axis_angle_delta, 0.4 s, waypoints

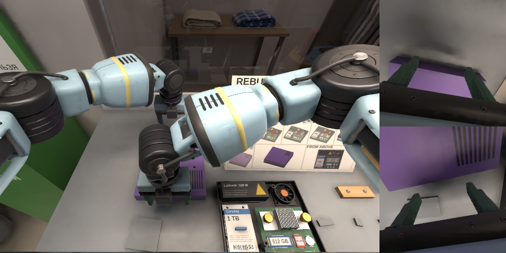R 324 55 60, -7 0 -100, 1 -100 0, 85. L 601 57 59, 7 0 -100, 1 -100 0, 85. Base. Head 0 47. Camera 163 0 521, 68 0 -74, 0 -100 0

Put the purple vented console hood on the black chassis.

right position: 0.1 0.0 -0.9
left position: -0.1 0.0 -0.9
base: 0.0 0.0 0.0
